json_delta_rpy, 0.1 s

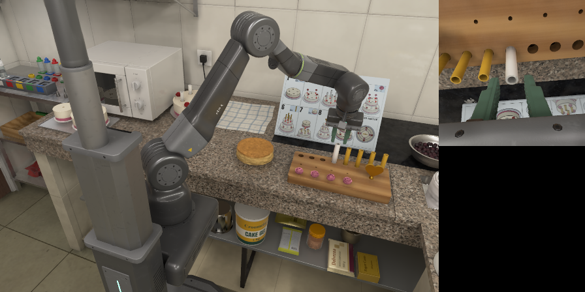R 486 -470 141, 26 0 -97, 0 100 0, 30. Base. Camera -577 -417 743, 78 30 -54, 35 -94 -1

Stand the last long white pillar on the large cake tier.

{"arm": {"position": {"x": 3.7, "y": -0.1, "z": -8.6}}}
